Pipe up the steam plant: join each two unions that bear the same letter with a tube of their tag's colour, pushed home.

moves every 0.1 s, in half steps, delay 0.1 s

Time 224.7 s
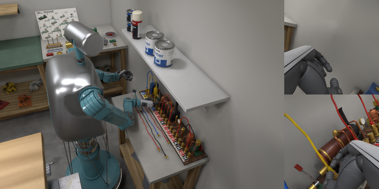C540 R533767552562527574577497436004t517533607i518560609m507545563e481734465 L489752601591542497496501400010t517471606i518435607m507457574e376725597

R472492454496500496500i500501499m500499506 L482512478534496491500
R464492439488500492500t500501500m500500506 L479512469547496494500
R461492425473502488500m499500506e511514433 L478512462554494504500
R464494416460502484500m499500505e515508435 L478510460557492515500
R472494413453502486500m500500502e517504436 L478510462557490527500
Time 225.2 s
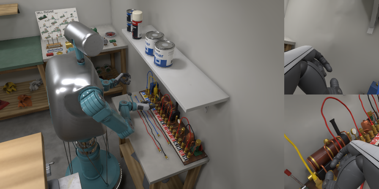C540 R524765536564533569576483437004t517533607i518561608m506544571e483738449 L484755595591538516500538408010t517471606i518435607m507457574e374732586

R478496413452504493500m500500502 L481510465555490535500
R484498416450502500500e504504432 L484510468548490543500
R488500417448500506500e491506428 L488510472541492547500
R495500421448498511500e484506427 L491512478535494553500
R498502426448496514500e481504433 L492514482528494557500
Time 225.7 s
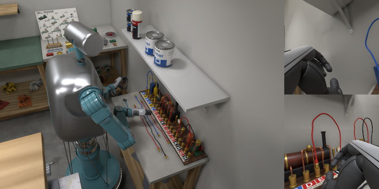C540 R519765513565559548576456451004t517533607i518561608m506544574e483739430 L479759587572555543485573433010t517471606i518435607m507457574e376737579

R500504434447492518500e477502440 L495516487523498560500
R504506440445488523500e473502447 L500518492517502563500
R506506448444484524500e482500458 L501520496512504563500
R506508456443480526500e488500472 L504522498507506562500
R508510466444478527500e485504486 L507522501502510559500
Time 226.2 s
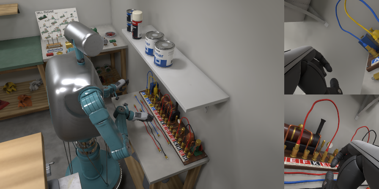C540 R519767495547587517588456483004t517533607i518561608m506544574e478739417 L477764585534577554445563445010t517471606i518435607m507457574e381739578

R509510473446476528500e480508501 L507520504495514558500
R505512480447474527500e479512513 L507520507490516557500
R505512486450472527500e482514525 L507518507489518553500
R505512491451472525500e487512531 L506516506486518547500
R503512497457472522500e491510536 L506514506483518541500
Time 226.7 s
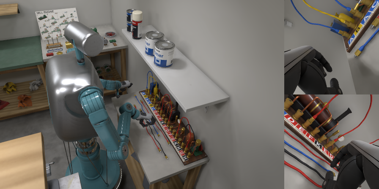C540 R520771488523595480596481521004t517533607i518561608m506544574e473742421 L477770586499588547415524453010t517471606i518435607m507457574e391738584

R501510501465476519500e492510534 L504510504485516533500e523504497
R501506501475482515500e492508529 L503506503489512523500e506526450
R501502501486490506500 L500506500493506513500e497526448
hold
R500500500 L500500500
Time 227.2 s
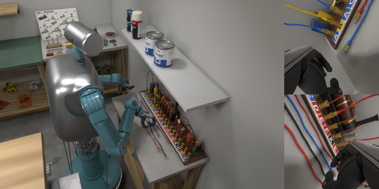C540 R520772487516591461592500539004t517533607i518561608m506544574e472743427 L477772586483591539408500461010t517471606i518435607m507457574e394742577

hold
hold
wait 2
R499502499
hold
R500500500
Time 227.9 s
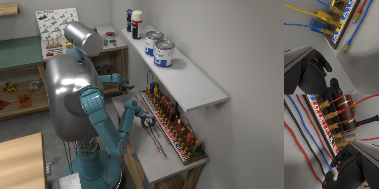C540 R520772487517591461592500539004t517533607i518561608m506544574e472744427 L477772586483590539408500461010t517471606i518435607m507457574e394742577

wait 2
B500496500
B500485499
B500470498
B500457498
B499448498
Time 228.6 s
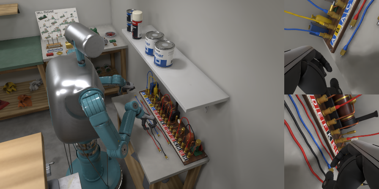C540 R523772478517590461592500538004t517533607i518561608m506544574e476743416 L481772578484591539408500462010t517471606i518435607m507457574e399742567

B499445498
B499447498
B500454498
B500464498
B500478499
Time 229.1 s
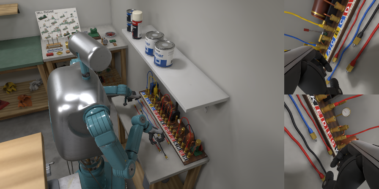C540 R534772450516591461593500538004t517533607i518561608m506544574e486743390 L493772551484590540407500462010t517471606i518435607m507457574e410742542

hold
hold
hold
hold
hold
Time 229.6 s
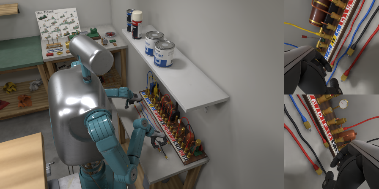C540 R535772448516591461593500538004t517533607i518561608m506544574e487743388 L494772548484590539407500462010t517471606i518435607m507457574e410742540

hold
hold
hold
R492524506500494500500t500498500i499501500e475508501 L503516494
R486544512500488500500t500496500i499503500e463512498 L505534491
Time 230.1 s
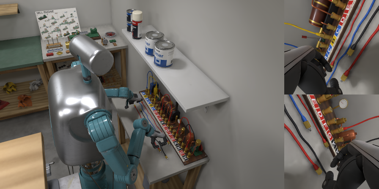C540 R535773448516591461592500538004t517533607i518561608m506544574e485744388 L494772548484590540407500462010t517471606i518435607m507457574e410742540

R486544509500490500500 L504536493
R492530500 L503530494
R489516495500508500500 L500526497
R483508492500518500500 L500520500
R490508496500516500500 L500514500
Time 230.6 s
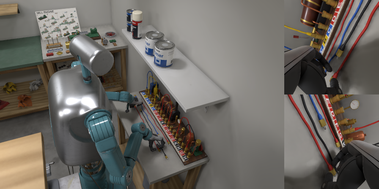C540 R532781448517590461592500539009t517530607i518564608m506544574e480746388 L495781546484590540407500462010t517471606i518435607m507457574e410743538

R500512500500510500500 L500510500
R504508501500506500500 L500508500
Rt501500500 Li500500501
hold
Ri499502501
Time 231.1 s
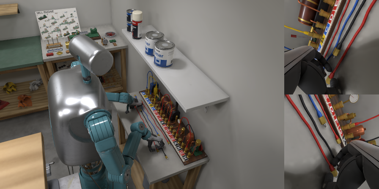C540 R531782448514591460595499532009t517530606i518563607m506544574e479746390 L495782546485590540407501462010t517471606i518436607m507457574e410743538

Rt501502500i500499501 Lt500498501i500502501
R501504501t501505500i500496501 L499504499t500496501i500504501
R502502504 L499502499
Ri500496501 Lt501496500i501505500
Rt500502500i500496500 Li501505500
Ri501495500
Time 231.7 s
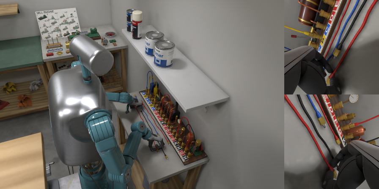C540 R531782449514591460595499532002t518535606i518560608m506544574e479746391 L495782546484591540407500463003t517466606i518441607m507457574e410743538

Rt500502500 Lt500498500i500504501
Rt500498500i500499500 Lt500498500i500504501
Rt500502499i500497499m500500499 Lt500497500i500505500
Rt501505497i501495497m500500497 Lt500500499i500501499
Rt501507497i501493497 Lt501497497i501503497m500500497
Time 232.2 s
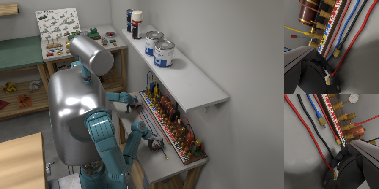C540 R531782449514591460595499532001t517535606i518557607m506544573e479746391 L495782546485591540407501463000t517465607i518444608m507457574e410743538

Rm500500497 Lt501495496i501505496
Rm500500497 L500502500m500500497
R499494499m500500497 L500494500t500494498i501506498m500500497
R499486499m500500497 L499486499m500500497
R500478500501500499500t501504498m500500497 L500476500501500496500t500496499i501504499m500500497
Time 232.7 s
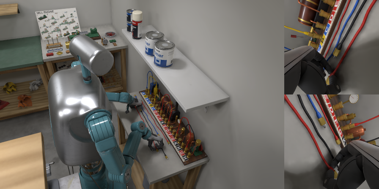C540 R531781449514591460595500533000t518536605i519556607m506544568e479746391 L495781546484590539407500463000t518464606i519444607m507457569e410743538

R500472500503500494500t500502499i500497498m500500497 L500472500501500493500t500498499i500503499m500500497
R500466500505500489500t500501500i500498499m500500497 L497466500504500490500m500500497
R497462500507500484500t500502499m500501498 L497460500507500484500
R496458499508500480500 L496458499508500480500m500499498
R496458499508500477500 L496458499511500477500
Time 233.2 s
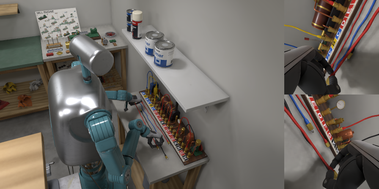C540 R531771449524590465594487532000t518536606i519556608m506545564e479746388 L495771546495590543408513463000t517465606i519444608m507456565e406742539

R497462497508500477500 L499462499511500477500
R499470499508500480500 L499470499508500480500
R499482499505500489500 L499482499505500489500
R500494500501500496500
R500500500
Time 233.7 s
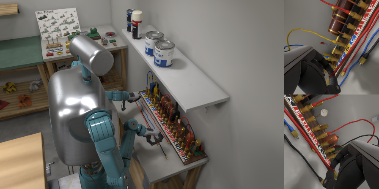C540 R531765449537588470591473531000t518536606i519556608m506545564e478746386 L495765546507587549411527464000t517465606i519444608m507456565e402741539

hold
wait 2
L500502503
R500502503
hold
L499500501
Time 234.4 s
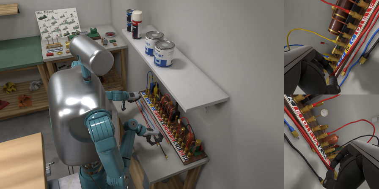C540 R531765449537588469591473531000t518536606i519556608m506545564e478746386 L495765546507587549411527464000t517465606i519444608m507456565e402741539

hold
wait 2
R499498499504506493500m500499501 L501498499503490503500i501503498
R500494497509512484500i501497499 L501494499507480504500
R500494494516518474500t500503499m500499500 L503488494511468503500t501496499i501504498
R504492493525522465500m500501499 L500482492517458497500m500500499
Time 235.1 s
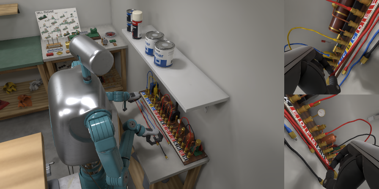C540 R531764449542586471590465524000t518536606i519556608m506544565e475746386 L495764546500585552414527456000t517465606i519444608m507456565e407744533

R508492488534522464500 L498474487519456482500
R514492485543520463500t500504499i500496498 L497468483522458468500
R517494485549518466500m500500499 L495468482523464456500
R520494491552514472500 L497470480521472448500i500505497
R523496497553512476500e501496487 L498474482517480442500t500495498i501506497
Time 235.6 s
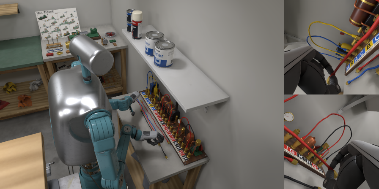C540 R535762447564576491576436489000t517536606i519556608m506545564e470746381 L494756543500576565446555437000t518465606i519444608m507456564e413748520

R524496501553510482500t501505498 L501476484511486439500t500494497m500499499
R524496509553508484500t501504498 L505480489507492438500t500493497i501507496
R523496516553508487500 L511486488503496436500t500494497i501506496
R525496526555506491500 L515490490495500435500t501497499i501504498
R526498533554506493500 L518494492490502435500e504500504
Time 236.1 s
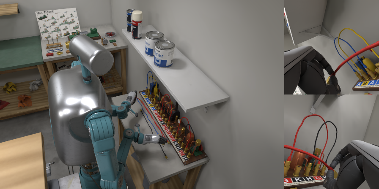C540 R542760450575563520563439452000t518536606i519556608m506545563e470746383 L497750539533562571491577437000t517465606i519445608m507455563e411748517

R528498543552508497500 L523498497484504438500e509500508
R528498552551508499500 L528502499480504440500t500497499
R530498559551510499500 L530506501472506443500
R530500564550512500500 L531508502466506446500
R533504567545514502500e519496584 L531510505459506450500
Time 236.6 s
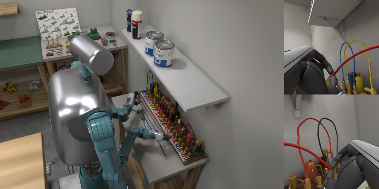C540 R550759464580546540556468424000t518536606i519556608m506545563e472748399 L505750538566546559528558424000t518465606i519445608m507455563e413748518

R536508567541516503500t501505498i501495497e525488587 L529510508454504456500e509500503
R538510561534516502500i501494497e538482580 L524508506452504463500e509498520
R537512551530516501500t501506497e550476567 L516508507454504473500e505498521
R533512534521514501500t501507497i502493496e549476550 L510506504461502483500e499498510
R527512520514510500500t501508496i502492495e538478533 L506502503469502490500
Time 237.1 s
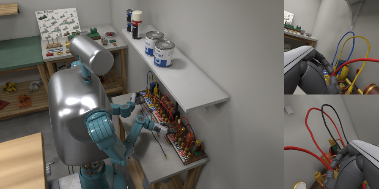C540 R559761479585533541546494411000t518536606i519556608m506545563e480744416 L511752539582541540538515409000t518465606i519445608m507455563e415748520

R514506508507506501500e520488516 L501500501483500495500
R504502501t500505498i500494497
Rt501503499i500496498 L499500499
hold
hold
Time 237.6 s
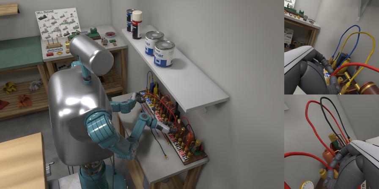C540 R563762481587531539541500409000t517536606i519556608m506545563e485741420 L512752539584542534538500407000t518465606i519445608m507455563e415748520

hold
hold
R499508501507500498500
R497514500514500497500e506500494
R497514500511500497500e510498493
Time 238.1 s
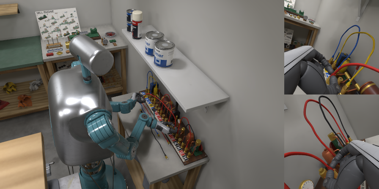C540 R562764481587528540541504409000t518536606i519556608m506545563e485741420 L512753539584542534538500407000t518465606i519445608m507455563e415748520

R500510500e513496495
R500508500e510496498
R501508499e510496498
R500516500e508496500
R497526500t500505498i500495497e507496501
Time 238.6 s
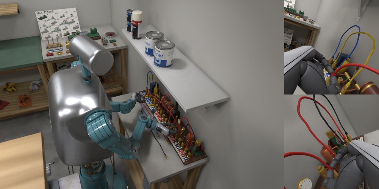C540 R562765481588526541541505409000t518536606i519556608m506545563e488740420 L512752539584542534538500407000t518465606i519445608m507455563e415748520

R497534500t500506498i500494497e504498504
R494538500t501507497i501493497e502498504 L501500501
R494534500i502492496
R494530500t501508496
R497516500e506500494
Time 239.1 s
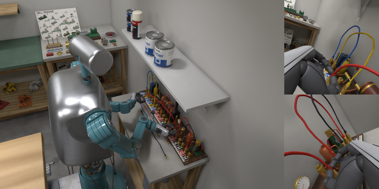C540 R562767481588525540541505409000t519537606i520556608m506545563e490739421 L512752538584542534538500407000t518465606i519445608m507455563e415748520

R500502500499498504500e510500490
R501496499
R500494500
R500494500t500506497i500493496
hold
